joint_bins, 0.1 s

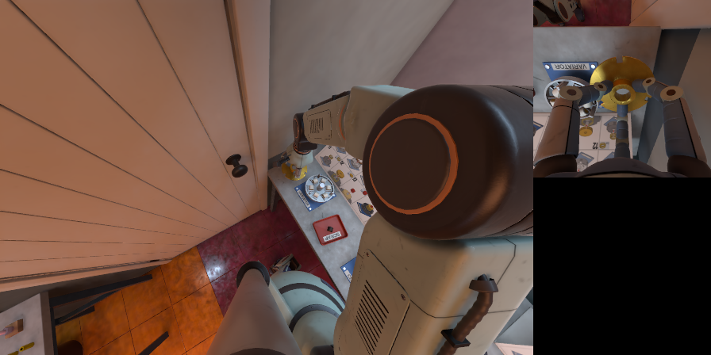R joints -57 37 105 -7 35 10, 260 424 92, 0 1 -100, 61 80 1, 32, tips 0 -23 146, 21 12 146, -20 12 146. Torso joints 312. Base. Camera 2 255 718, 21 29 -93, 81 -59 0

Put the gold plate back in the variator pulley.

133 122 134 129 128 123 29 128 129 127 127 127 126 129 127 127 128 128 128 128
